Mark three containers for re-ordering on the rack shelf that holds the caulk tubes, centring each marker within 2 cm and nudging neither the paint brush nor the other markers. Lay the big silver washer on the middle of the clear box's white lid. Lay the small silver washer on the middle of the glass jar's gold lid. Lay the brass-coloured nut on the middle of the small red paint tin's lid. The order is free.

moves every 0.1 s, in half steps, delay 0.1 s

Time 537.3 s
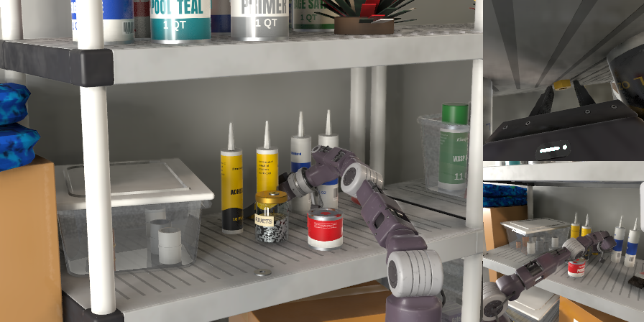C511 R503638765422551535458500409048e566599681

R500500500500498500460
R500500500500500500460
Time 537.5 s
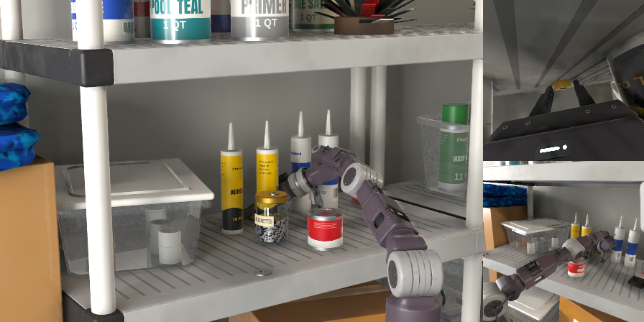C511 R504638765422551535459500409048e566600681

hold
hold
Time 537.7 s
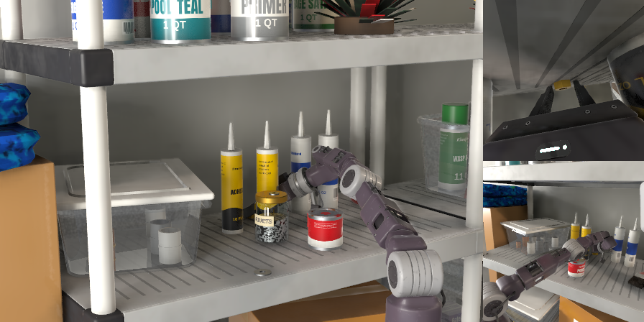C511 R503638765422551535459500409048e566600681

R500500500500500500490
R500500500500500500490
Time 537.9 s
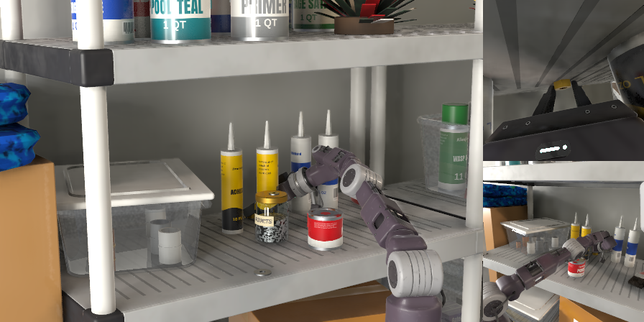C511 R504638765422551535459500409039e566600681

R500500500500500500490
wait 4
R507488496
R518474490
R541468480
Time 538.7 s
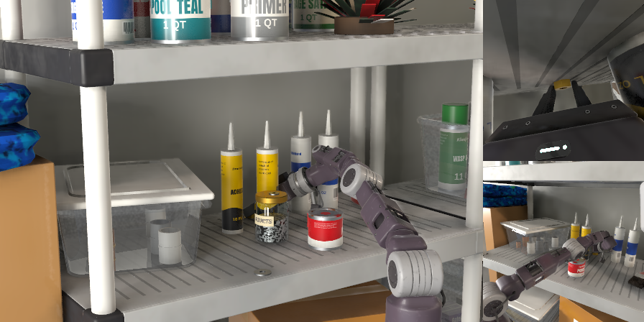C511 R504637765422551535459500409039e566599681

R562470467
R581474452500502500500
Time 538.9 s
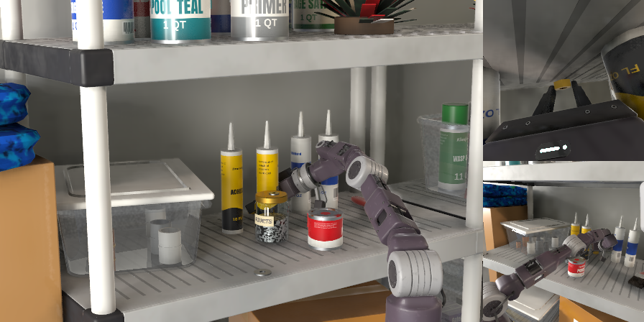C511 R507634764422551536458500409039e570594679

R591472442
R589470432
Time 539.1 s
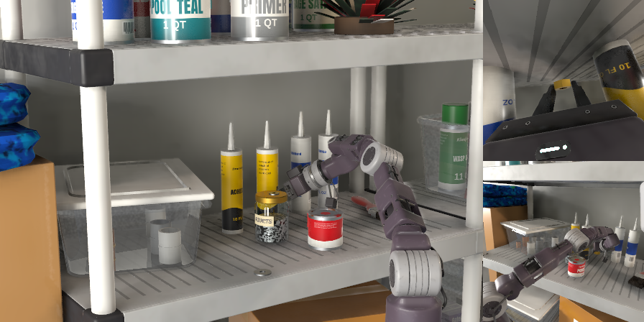C511 R515631759422551536458500409039e578585676

R581466425498500500500
R567462417e549424429
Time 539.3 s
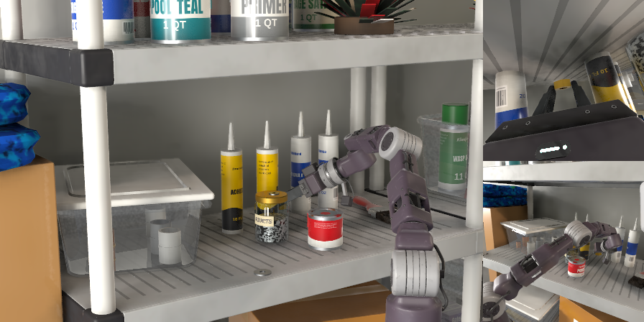C511 R524628753422551537457500410039e587576670

R555460409498500499500e535424422
R545458403498502499500
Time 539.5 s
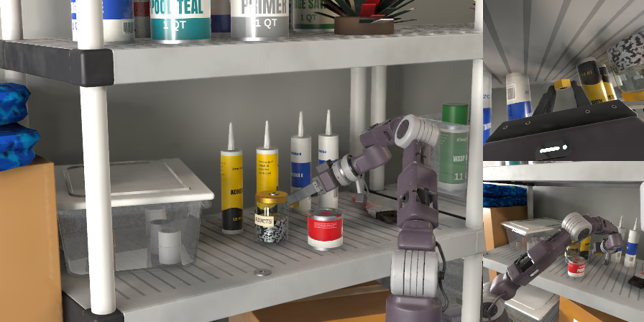C511 R531625745422551538456500410039e593569663

R538460399
R531464396498500499500
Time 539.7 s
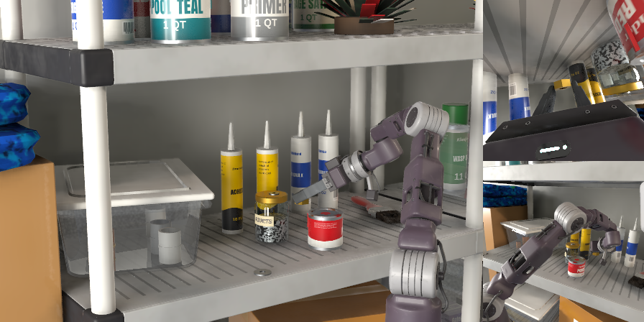C511 R536621736423551539455500411039e596561654

R528468393
R527478395500500498500
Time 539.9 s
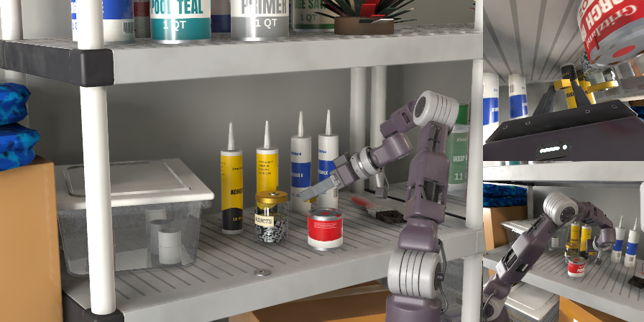C511 R539617725424552539454500411039e597554645

R524488400
R519502413e474468434
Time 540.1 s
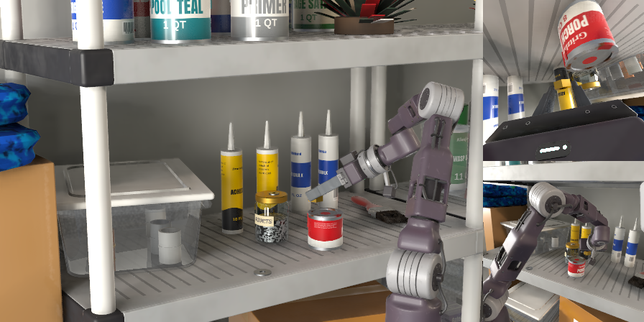C511 R542615715424552540454500411039e597549636

R514512429e469478456
R510520455
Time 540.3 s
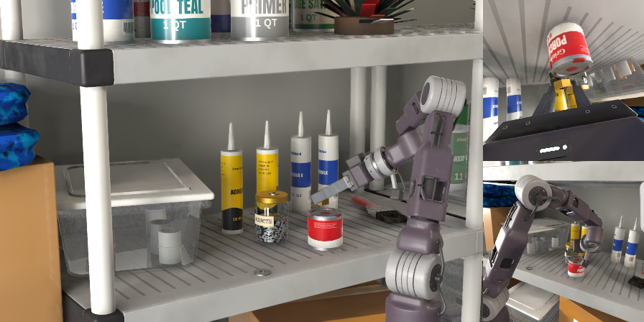C511 R545615706425552540453500412039e595546628

R505522476500500500500
R500516492
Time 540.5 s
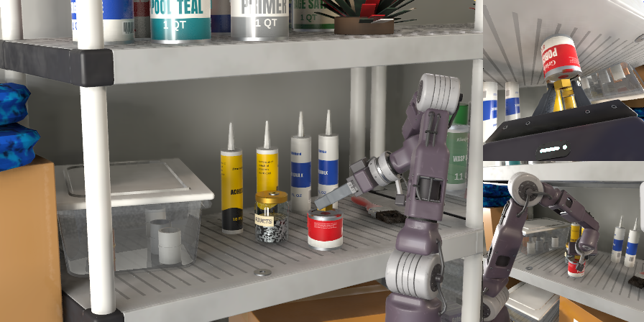C511 R546616701425552540453500411039e593544626

R500506498
hold
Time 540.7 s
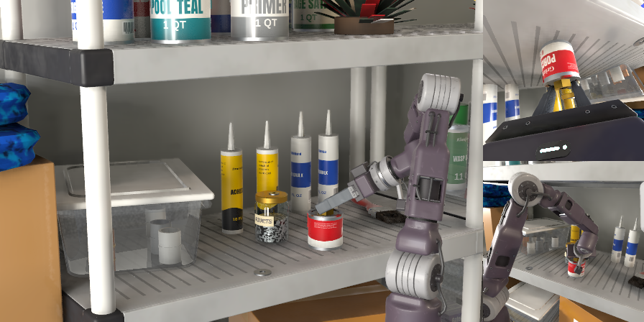C511 R546618700425552540453500412039e593545626

hold
R500504500500500500514
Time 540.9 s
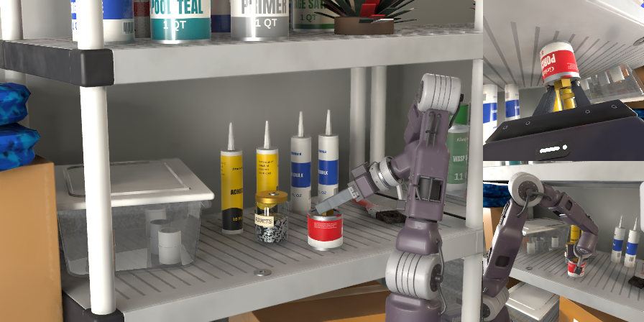C511 R546618700424552540453500412039e593545626

hold
hold
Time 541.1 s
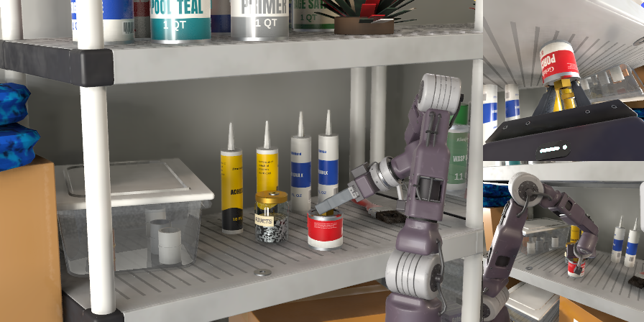C511 R546618700424552540453500412042e593545626

hold
hold
hold
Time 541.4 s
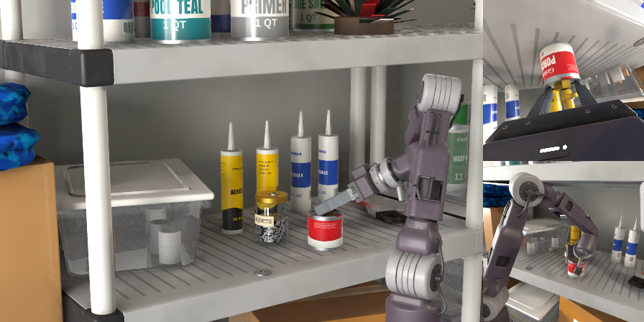C511 R546619700424552540453500412053e593545626

R500480500
R495460495500498498500
R478456478499492496500
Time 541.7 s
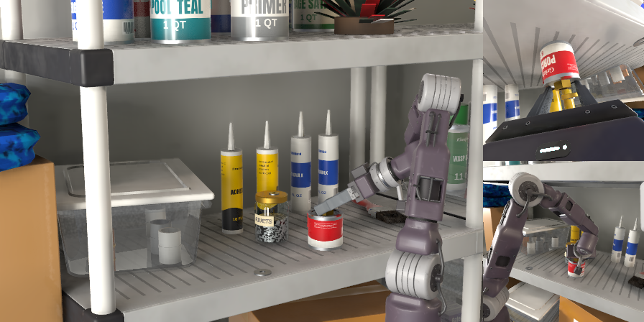C511 R546618700424552540453500412053e593544625

R460466460501488494497
R443490440498484492500
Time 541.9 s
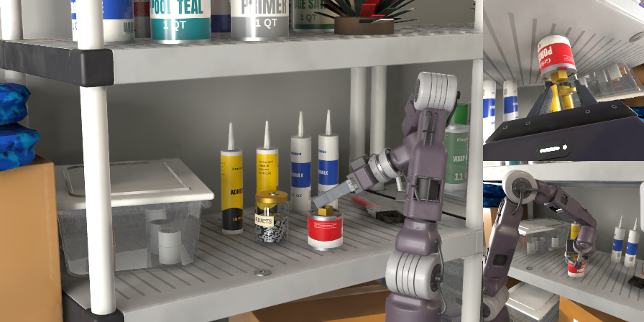C511 R545613698424553538455501411053e590543622

R433512423498482492500
R433532415496482493500
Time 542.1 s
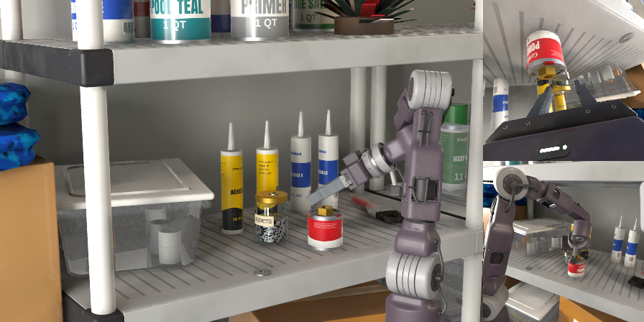C511 R539611693424555535459502409053e586542618

R435544415496482491500
R437550416494484491500
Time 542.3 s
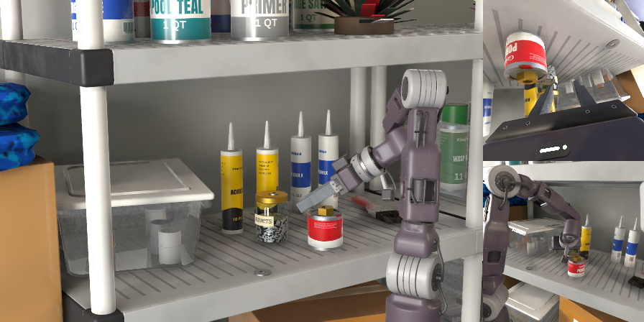C511 R532614684424557530465502406050e583541614

R438552418494484491500
R442550421496486491500
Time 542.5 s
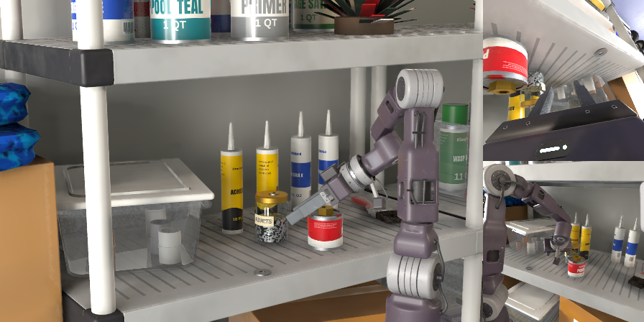C511 R526619676424560525470502405050e580540612

R446546426496486491500
R455538439496488493500
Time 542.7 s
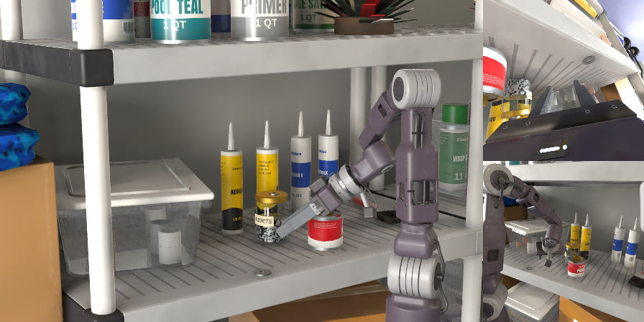C511 R520624668425563520475501403050e579540611

R461532450497488495500
R473526463499492494500
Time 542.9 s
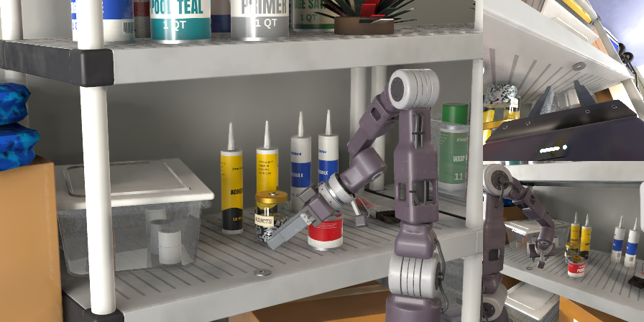C511 R515628661426565517479501402050e578540610

R481520474499494496500
R489510486
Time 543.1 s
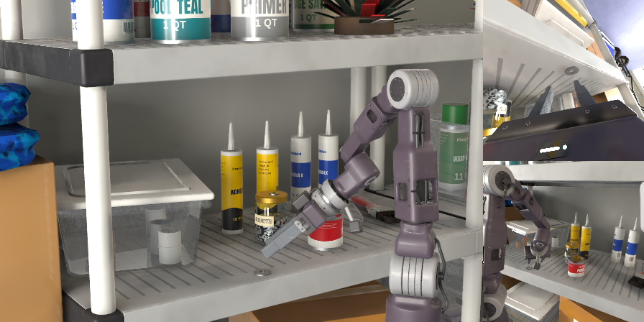C511 R512631657427566514482500402050e578540612

hold
hold
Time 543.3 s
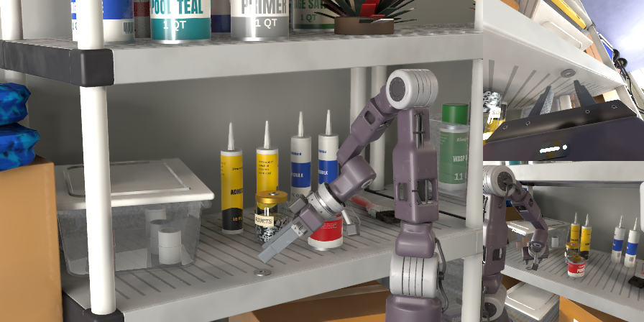C511 R511632656427567513483500401050e578540612

hold
hold
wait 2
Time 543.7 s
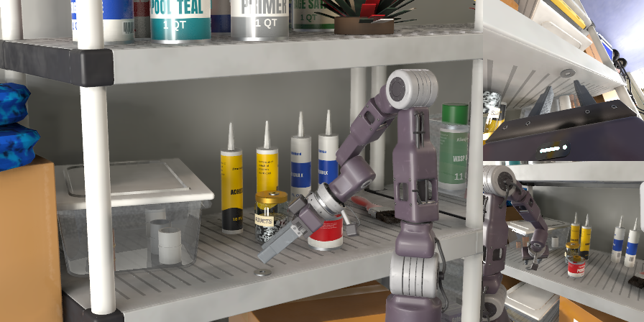C511 R511632656427567513483500401050e578540612

R491514488500498498500
R480528478
R483536479500496498500
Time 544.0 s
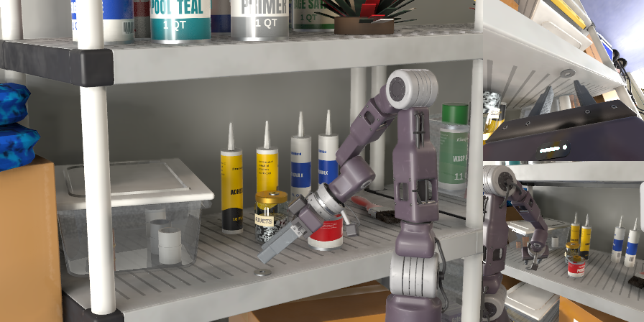C511 R510633655427567513483500401050e578540613

R491534488500498498500
R499522494
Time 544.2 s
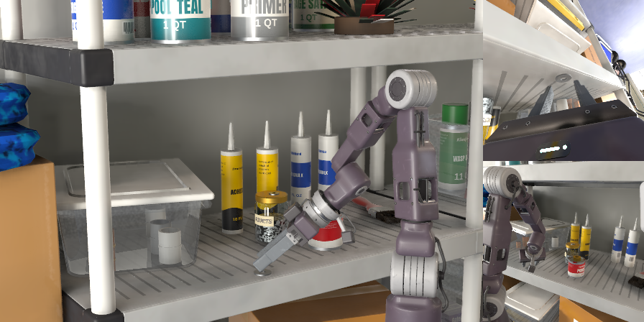C511 R508637653427568512484500401050e578541617

R500510498
R500506498500500498460
